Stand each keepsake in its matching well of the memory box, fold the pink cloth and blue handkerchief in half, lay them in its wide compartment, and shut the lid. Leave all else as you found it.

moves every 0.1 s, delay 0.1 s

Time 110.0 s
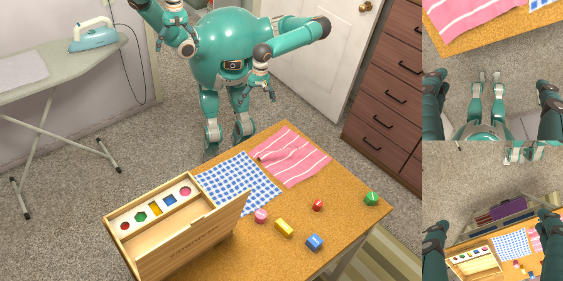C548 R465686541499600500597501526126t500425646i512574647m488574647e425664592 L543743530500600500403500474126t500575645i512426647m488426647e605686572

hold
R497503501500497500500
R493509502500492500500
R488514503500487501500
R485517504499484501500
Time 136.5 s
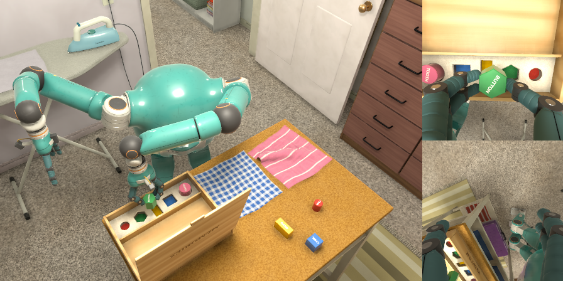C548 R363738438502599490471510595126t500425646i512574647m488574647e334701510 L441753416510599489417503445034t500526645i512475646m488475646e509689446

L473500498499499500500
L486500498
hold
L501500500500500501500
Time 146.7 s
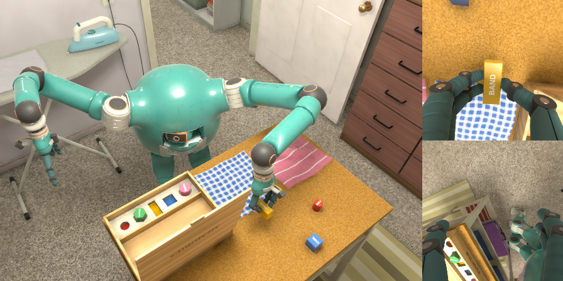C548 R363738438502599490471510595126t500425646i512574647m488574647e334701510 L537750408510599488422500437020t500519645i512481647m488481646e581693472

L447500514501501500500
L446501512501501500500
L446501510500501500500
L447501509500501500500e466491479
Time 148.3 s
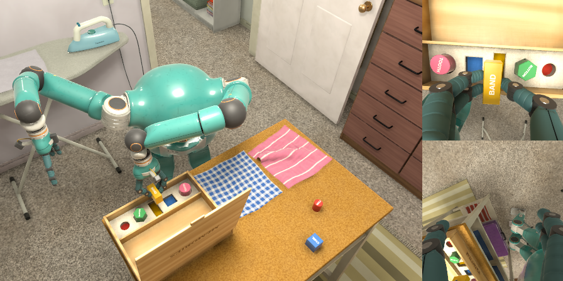C548 R363738438502599490471510595126t500425646i512574647m488574647e334701510 L445753424511599490419503442020t500519645i512481647m488481646e513685448

L496500500
hold
hold
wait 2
L504505494
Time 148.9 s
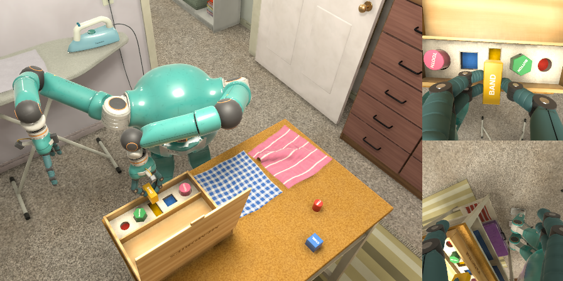C548 R363738438502599490471510595126t500425646i512574647m488574647e334701510 L443753425511599489418503442020t500519645i512481647m488481646e509686448

L507511488
L507515489
L504516492500499500500
L502516496
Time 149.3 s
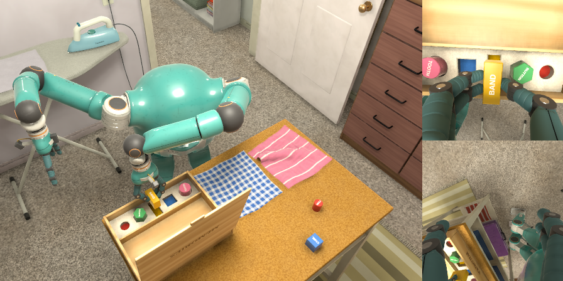C548 R363738438502599490471510595126t500425646i512574647m488574647e334701510 L445757421510599490418503442020t500519645i512481647m488481646e511688446

L501514499
L500508500
hold
hold
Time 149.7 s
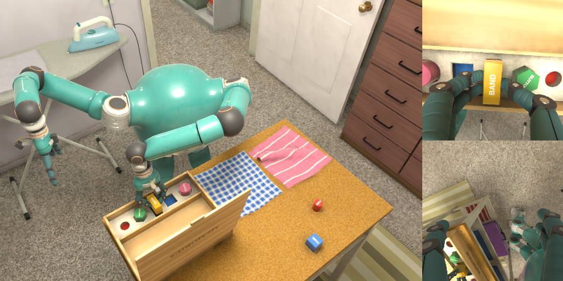C548 R363738438502599490471510595126t500425646i512574647m488574647e334701510 L446763420511599490419503442020t500519645i512481647m488481646e511691445

hold
L501501500
L501504500
L500505500
L500505501
L500506501
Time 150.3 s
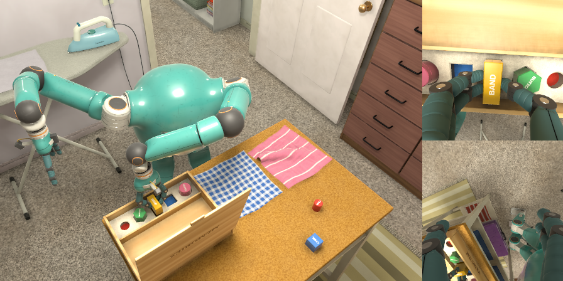C548 R363738438502599490471510595126t500425646i512574647m488574647e334701510 L446764420511599490419503442020t500519645i512481647m488481646e511692444

L500506500
L500506500
L501507500
L500506500
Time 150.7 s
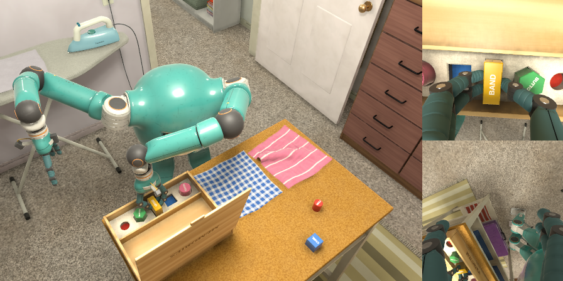C548 R363738438502599490471510595126t500425646i512574647m488574647e334701510 L446767420511599490419503442020t500519645i512481647m488481647e511693444

L500506500
hold
hold
Lt500490496i500509497m500509497
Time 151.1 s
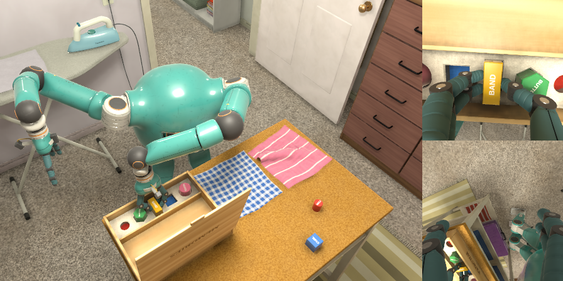C548 R363738438502599490471510595126t500425646i512574647m488574647e334701510 L446769420511599489419502442020t500519645i512481647m488481647e511694444

L500501501501500499500t500496499i500504499m500504499
Lt500501500i500499500m500499500
Lt500502500i500498500m500498500
L500501500t500502500i500497500m500497500
hold
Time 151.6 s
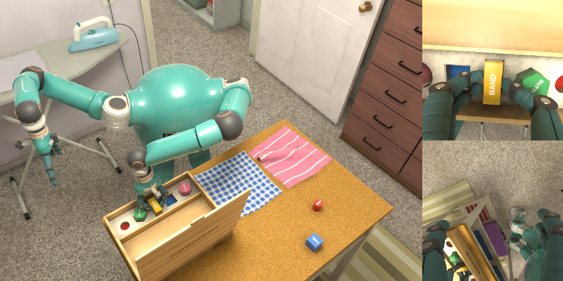C548 R363738438502599490471510595126t500425646i512574647m488574647e334701510 L446769420511599490419504442024t500521646i512480647m488480647e510694444

hold
hold
L500499500
L500490500
L500480500
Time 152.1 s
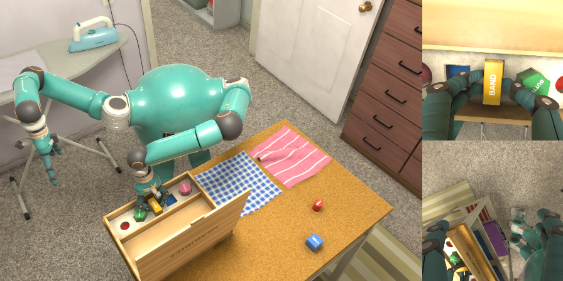C548 R363738438502599490471510595126t500425646i512574647m488574647e334701510 L446768420512599490419504442027t500522646i512478647m488478647e510694444

L500477500
L500482500t500501500
L500489499
Lt500501500
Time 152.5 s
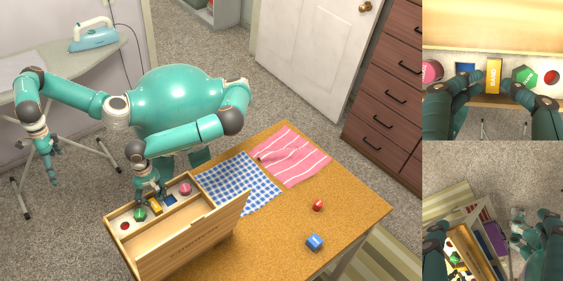C548 R363738438502599490471510595126t500425646i512574647m488574647e334701510 L446760420511599490419504442027t500522646i512478647m488478647e511691445

L500499500
hold
L501500500t500503500i500498500m500498500
L512500500t500511500i500490500m500490500
L528500500500500501500t500519500i500481500m500482500
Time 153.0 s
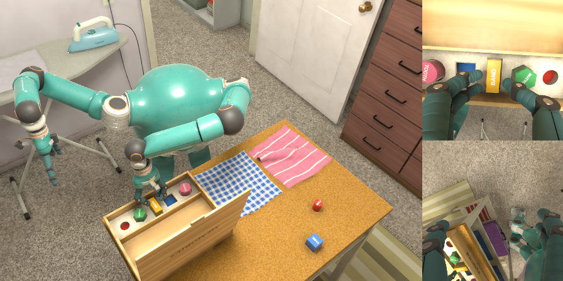C548 R363738438502599490471510595126t500425646i512574647m488574647e334701510 L447760420512599490419504442031t500525646i512477647m488477647e511690445

L542499499501500502500t500518500i500482500m500482500e541492502
L551499499e550493505
L554498499501500501500e553497507
L554499499502500501500e551500509
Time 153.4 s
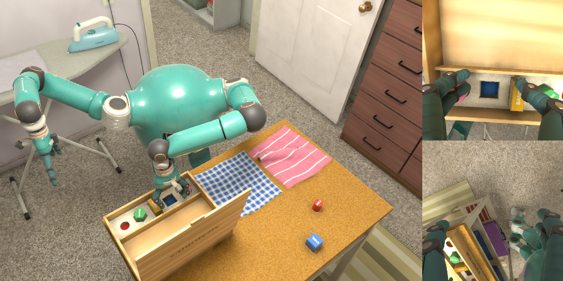C548 R363738438503599490471510595126t500425646i512574647m488574647e334701510 L466759419509599491419502442068t500543646i512458647m488458647e528687446

L554499499502500501500
L554499500502500501500
L554498499
L554498499501500501500
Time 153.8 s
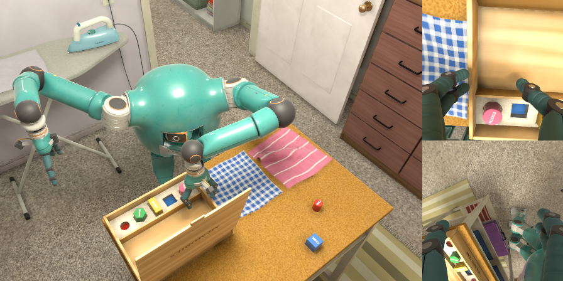C548 R363738438503599490471510595126t500425646i512574647m488574647e334701510 L490759419507599493419502442070t500544646i512457647m488457647e551688452

L554499498501500501500e542504525
L553499497501500501500e537504526
L553498495502499501500
L553499492
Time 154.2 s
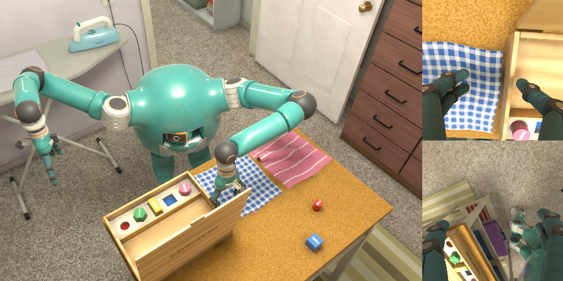C548 R363738438503599490471510595126t500425646i512574647m488574647e334701510 L514758417505600494419501442070t500544646i512457647m488457647e570690462

L553499488501500501500
L553500486
L550500483501500501500e514506514
L549500479
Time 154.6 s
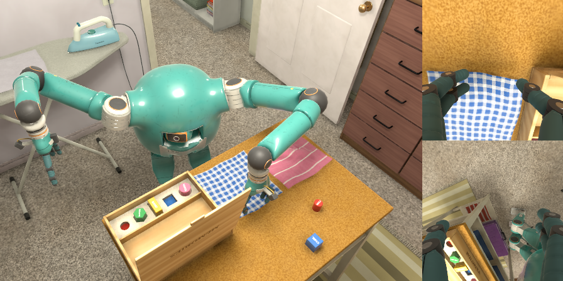C548 R363738438503599490471510595126t500425646i512574647m488574647e334701510 L540758411503600497419500442070t500544646i512457647m488457647e583696473

L548500476
L549501474501500500500
L547501472501500501500
L546501471
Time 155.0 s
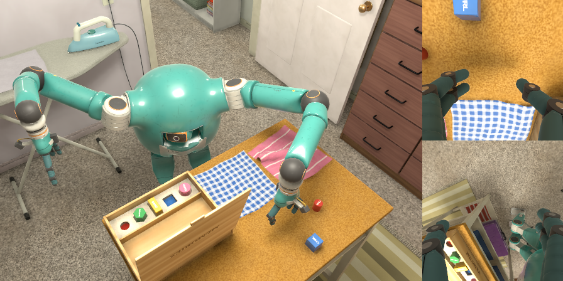C548 R363738438502599490471510595126t500425646i512574647m488574647e334701510 L559758401502600498419500441070t500544646i512457647m488457647e584698473

L545501471500500500500
L544500470
L537500475500500500500
L527500482
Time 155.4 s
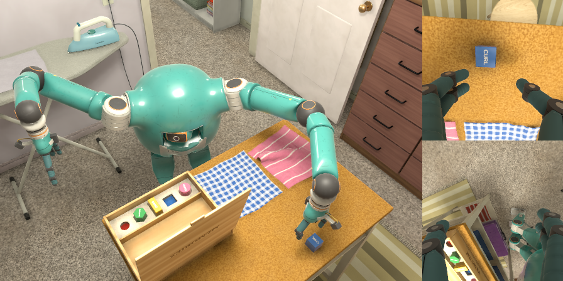C548 R363738438502599490471510595126t500425646i512574647m488574647e334701510 L578758389499600499419499441070t500544646i512457647m488457647e580703465

L515500489500500499500
hold
hold
hold
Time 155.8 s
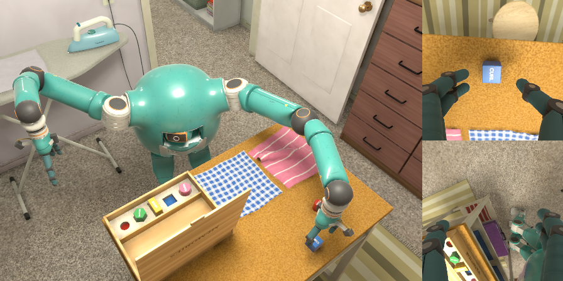C548 R363738438502599490471510595126t500425646i512574647m488574647e334701510 L583759385499600500419500441070t500544646i512457647m488457647e575706459

L499509502t500498500i500502500m500502500
L498518504t500495500i500505500m500505500
L498523504e507504505
L498522503t500495500i500505500m500505500
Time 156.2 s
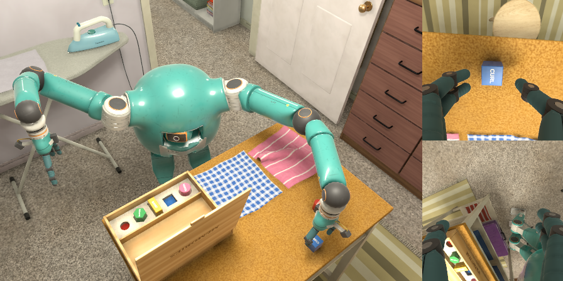C548 R363738438502599490471510595126t500425646i512574647m488574647e334701510 L583764386500600500419500441064t500541646i512460647m488460647e577707461

L499518502t500495500i500505500m500505500
L500514501t500498500i500502500m500502500
L500507500t500493499i500505499m500505499
L500502500t500497500i500502500m500502500
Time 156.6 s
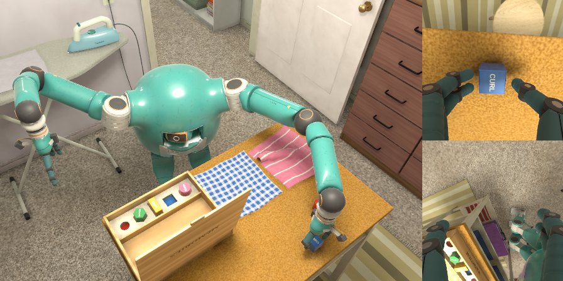C548 R363738438502599490471510595126t500425646i512574647m488574647e334701510 L582771387500600500419500441056t500537646i512464647m488464647e579709462

Lt500492499i500506499m500506499
Lt500502500i500499500m500499500
Lt500497500i500503500m500503500
L500501500t500496500i500504500m500504500
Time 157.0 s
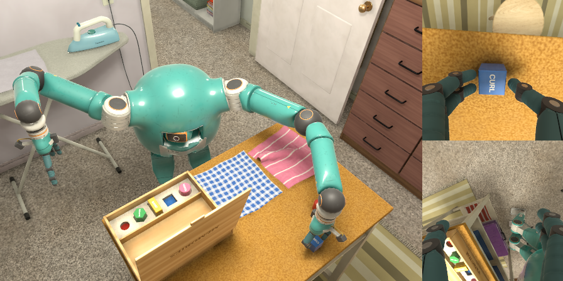C548 R363738438502599490471510595126t500425646i512574647m488574647e334701510 L582771387500600500419500441048t500532645i512468646m488468646e579709462

hold
L501501499t500496500i500504500m500504500
Lt500496500i500504500m500504500
L500500500501500500500i500504500m500504500
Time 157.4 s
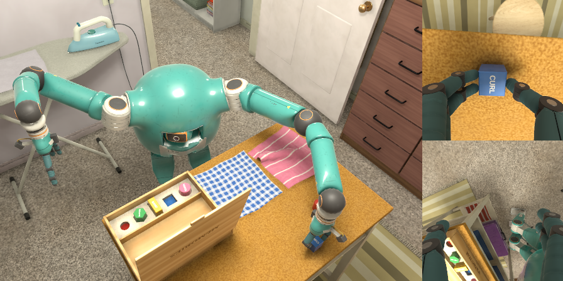C548 R363738438502599490471510595126t500425646i512574647m488574647e334701510 L582771386500600500419500441038t500527645i512472646m488472646e578710462

Lt500501500i500499500m500501500
Lt500495499i500503500m500503500
Lt500490497i500507498m500506498
L500498500t500486496i500510498m500509498
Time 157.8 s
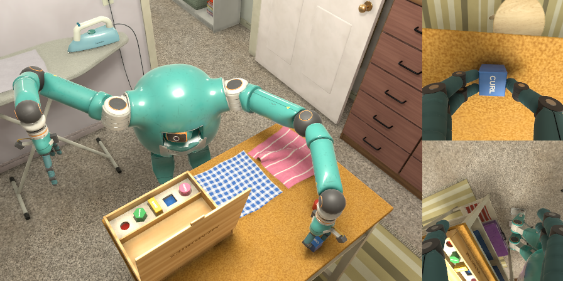C548 R363738438502599490471510595126t500425646i512574647m488574647e334701510 L582771387500600500419500441036t500526645i512473647m488473646e578710461

L500485500t500488496
L499470500t500488497i500510498m500510498
L495459503
L488457508
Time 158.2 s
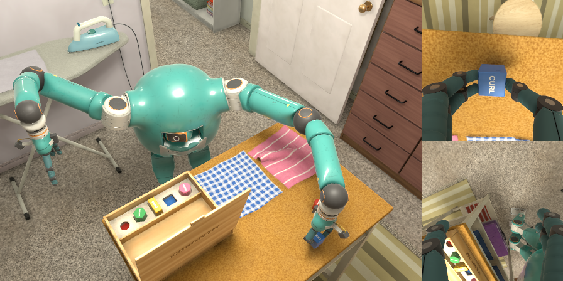C548 R363738438502599490471510595126t500425646i512574647m488574647e334701510 L582763387500600500419500441034t500525645i512474646m488474646e577707461

L474468516
L462485524
L456494528
L455498528e509489518
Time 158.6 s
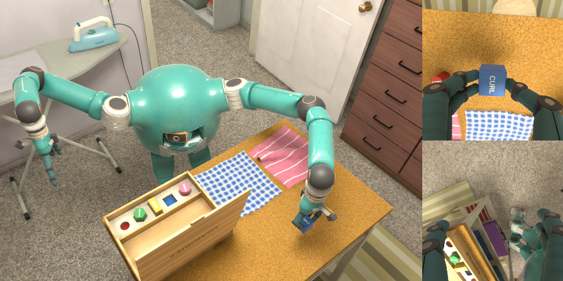C548 R363738438502599490471510595126t500425646i512574647m488574647e334701510 L570751395501600500419501441034t500525645i512474646m488474646e580699468

L454500528500501501500e506491513
L453500527e503492509
L453499525501500501500e499492504
L452500524e495492499
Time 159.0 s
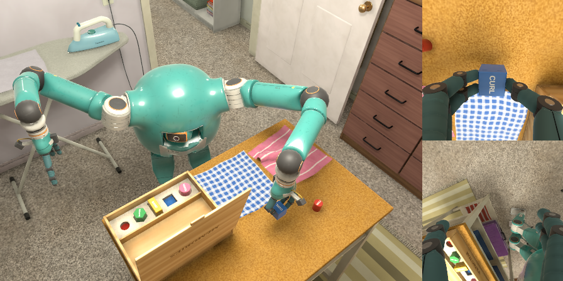C548 R363738438502599490471510595126t500425646i512574647m488574647e334701510 L550750407501600499418501442034t500525645i512474646m488474646e583695474

L451501522
L451500520
L451500518
L450501516
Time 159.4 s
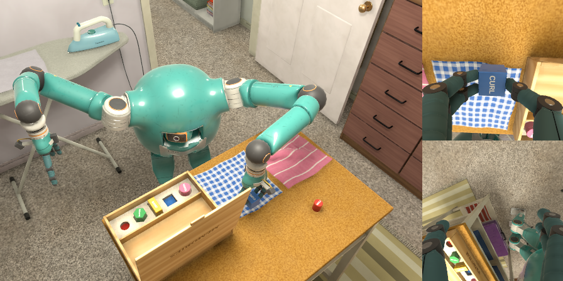C548 R363738438502599490471510595126t500425646i512574647m488574647e334701510 L528750416501600500419501442034t500525645i512474646m488474646e580692472

L449501514501501501500e477490482
L449501512e473490480
L449502510500501500500e470491479
L449502509e466493478
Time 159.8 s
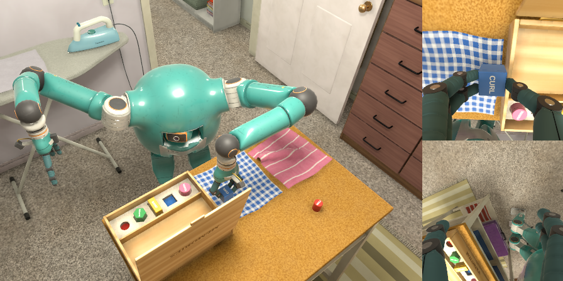C548 R363738438502599490471510595126t500425646i512574647m488574647e334701510 L506751422501600500418501443034t500525645i512474646m488474646e570688464

L449502509e464493480
L448502509e461494481
L449502508500500500500e459496482
L449502508e457495485
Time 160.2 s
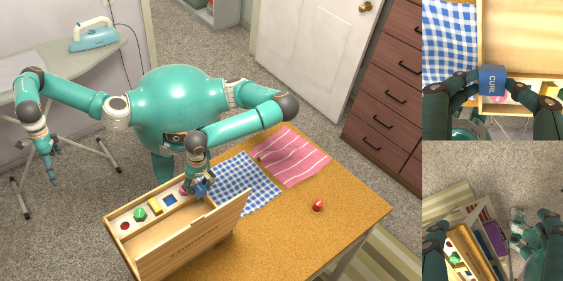C548 R363738438502599490471510595126t500425646i512574647m488574647e334701510 L483752427502600500418501443034t500525645i512474646m488474646e554685455

L450502508
L452502508
L462501507
L473501505
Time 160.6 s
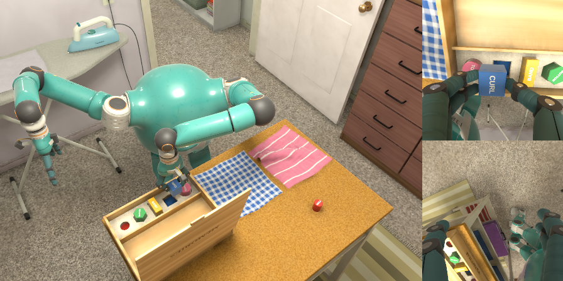C548 R363738438502599490471510595126t500425646i512574647m488574647e334701510 L461753430502600500418502443034t500525645i512474646m488474646e534684449

L487500502
L496500500
hold
hold
L504506496499501500500
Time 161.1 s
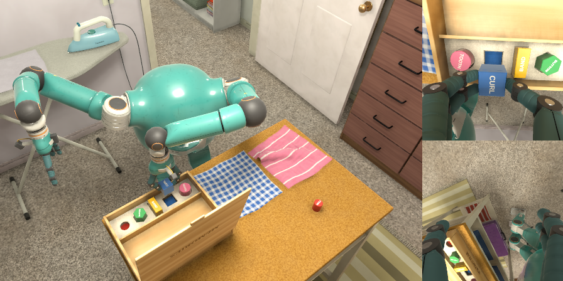C548 R363738438502599490471510595126t500425646i512574647m488574647e334701510 L456753431501600500418501443034t500525645i512474646m488474646e528684448

L506512492
L505516492
L504516495500500499500
L502515498
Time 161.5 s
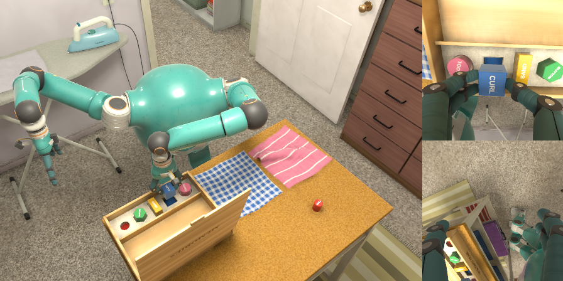C548 R363738438502599490471510595126t500425646i512574647m488574647e334701510 L458758429501600499417501444034t500525645i512474646m488474646e529686447

L500513500
L500507500
hold
hold
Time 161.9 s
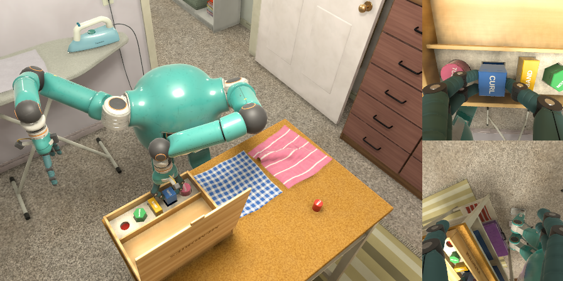C548 R363738438502599490471510595126t500425646i512574647m488574647e334701510 L458763428502600500417502444034t500525645i512474646m488474646e529689445

hold
L500501500
L500504500
L500506500
L500506500
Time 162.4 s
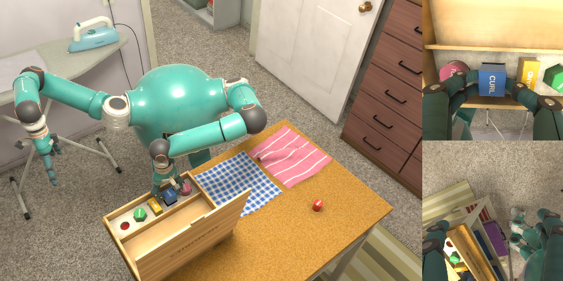C548 R363738438502599490471510595126t500425646i512574647m488574647e334701510 L458764428502600499417502444034t500525645i512474646m488474646e529689445

L500506500
L500505500
L500505500e499498501
L500507500e499500500
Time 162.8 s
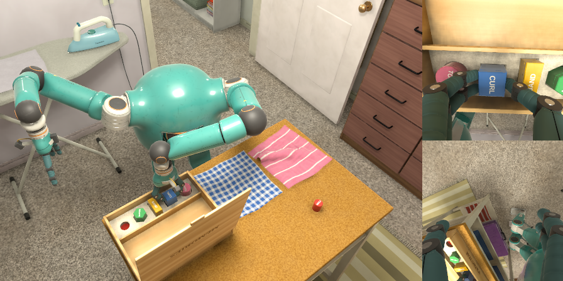C548 R363738438502599490471510595126t500425646i512574647m488574647e334701510 L458766428502600499417501444034t500525645i512474646m488474646e528690445

L500506500
L500506500
hold
hold
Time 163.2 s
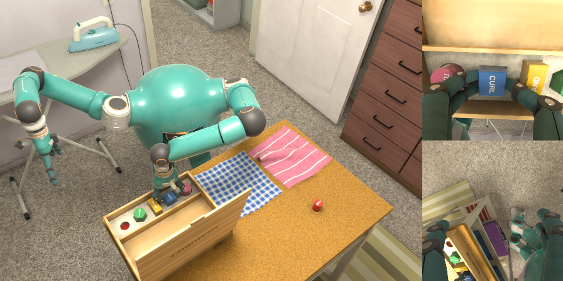C548 R363738438502599490471510595126t500425646i512574647m488574647e334701510 L458769428502600500417502444034t500525645i512474646m488474646e528691444

Lt500489497i500508498m500508498
Lt500496499i500503499m500504499
Lt500501500i500499500m500499500
Lt500502500i500498500m500498500
Lt500503500i500497500m500497500
hold
Li500499500
Lt500502500
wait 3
